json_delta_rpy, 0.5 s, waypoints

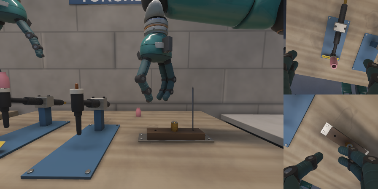R 470 -97 132, 0 -2 -100, 46 -89 1, 29, tips 0 -24 146, 12 22 147, -12 22 147. L 582 314 257, 0 0 -100, 0 -100 0, 126, tips 0 75 145, 12 -74 147, -12 -74 147. Base. Camera 187 -14 161, 98 -15 -9, -15 -99 0

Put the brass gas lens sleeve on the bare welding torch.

{"right": {"position": {"x": 6.5, "y": -72.2, "z": -50.1}, "rotation": {"roll": 0.4, "pitch": 0.3, "yaw": 31.0}, "thumb": {"thumb_x": 0.0, "thumb_y": -0.1, "thumb_z": 0.0}, "index": {"index_x": 0.0, "index_y": 0.1, "index_z": -0.1}, "middle": {"middle_x": 0.0, "middle_y": -0.1, "middle_z": -0.1}}, "left": {"position": {"x": 0.1, "y": -0.2, "z": 0.3}}}
